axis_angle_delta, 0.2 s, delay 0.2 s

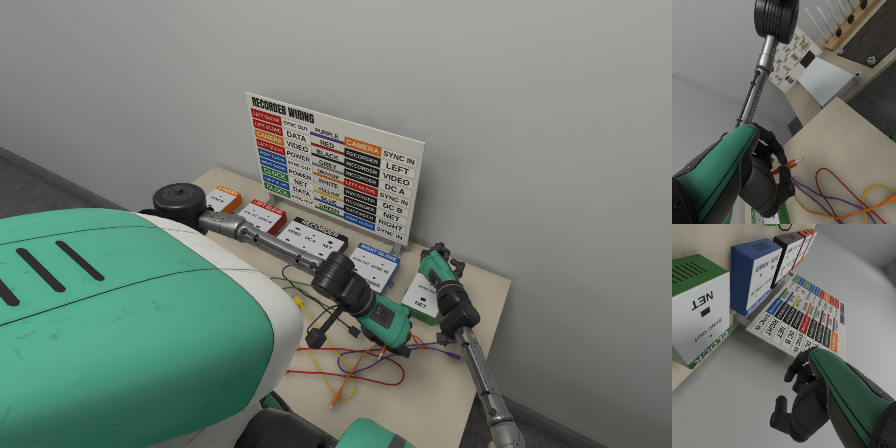R 654 -135 188, 98 -12 -17, 12 99 1, 11, tips 18 29 106, 18 66 108, 6 44 74, -10 40 66, -21 39 60. L 349 -110 206, 22 1 -98, -3 100 0, 0, tips 18 -35 106, 19 -55 109, 7 -45 63, -10 -43 56, -22 -41 51. Base. Camera -21 -220 917, 61 37 -70, 51 -86 -1

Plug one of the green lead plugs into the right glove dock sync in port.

right position: 0.0 0.0 0.0; gripper: 1.1; thumb: 0.0 -0.1 0.0; index: 0.0 0.0 0.0; middle: 0.0 0.0 0.0; ring: 0.0 0.0 0.0; little: 0.0 0.0 0.0
left position: 4.6 1.5 9.0; rotation: 0.05 -1.00 -0.02 24.8; thumb: 0.1 -1.0 -0.6; index: 0.1 1.0 -0.7; middle: 0.0 0.0 0.0; ring: 0.0 0.0 0.0; little: 0.0 0.0 0.0
base: 0.0 0.0 0.0
